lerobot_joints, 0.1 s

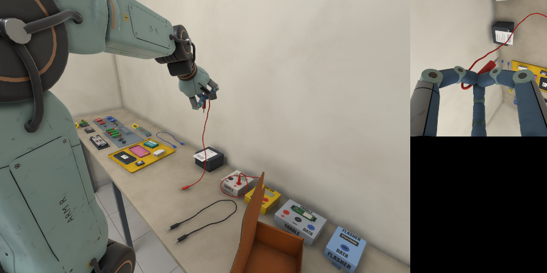R joints -31 -19 110 -15 34 -105, 423 208 452, 68 30 -67, -65 67 -36, 1, tips 0 -9 132, 5 3 129, -9 6 132. Torso joints 243. Base. Camera -26 -288 629, 61 67 -43, 74 -67 1
{"j1.pos": -30.8, "j2.pos": -18.9, "j3.pos": 110.2, "j4.pos": -15.2, "j5.pos": 33.7, "j6.pos": -105.4, "grip.pos": 1, "thumb_x.pos": 0.0, "thumb_y.pos": -9.1, "thumb_z.pos": 132.1, "index_x.pos": 5.1, "index_y.pos": 3.4, "index_z.pos": 129.0, "middle_x.pos": -8.5, "middle_y.pos": 5.8, "middle_z.pos": 131.9, "t1.pos": 242.7, "forward.pos": 0.0, "left.pos": 0.0, "turn_left.pos": 0.0}

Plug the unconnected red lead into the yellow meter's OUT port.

{"j1.pos": -29.3, "j2.pos": -15.6, "j3.pos": 113.0, "j4.pos": -28.7, "j5.pos": 32.0, "j6.pos": -88.1, "grip.pos": 0, "thumb_x.pos": 0.0, "thumb_y.pos": -3.9, "thumb_z.pos": 128.7, "index_x.pos": 2.7, "index_y.pos": 1.2, "index_z.pos": 127.6, "middle_x.pos": -2.4, "middle_y.pos": 1.8, "middle_z.pos": 127.3, "t1.pos": 242.7, "forward.pos": 0.0, "left.pos": 0.2, "turn_left.pos": 0.0}
